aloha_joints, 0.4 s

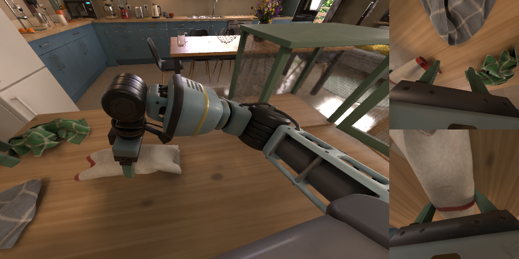R joints 112 3 -70 92 78 -94 4, 474 99 869, 4 26 -96, -99 16 0, 84. L joints 123 67 -69 102 97 -99 -14, 518 371 938, 12 -15 -98, 77 64 -1, 66. Torso joints 297. Base. Head -15 45. Camera 226 -21 1200, 68 -18 -71, -26 -97 0
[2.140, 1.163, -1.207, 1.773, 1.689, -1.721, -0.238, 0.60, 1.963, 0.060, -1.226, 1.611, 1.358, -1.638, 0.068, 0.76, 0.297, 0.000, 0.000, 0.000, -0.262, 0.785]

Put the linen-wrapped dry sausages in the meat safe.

[2.140, 1.163, -1.206, 1.774, 1.689, -1.722, -0.238, 0.60, 1.968, 0.069, -1.217, 1.624, 1.368, -1.647, 0.071, 0.69, 0.298, 0.000, 0.000, 0.000, -0.262, 0.784]
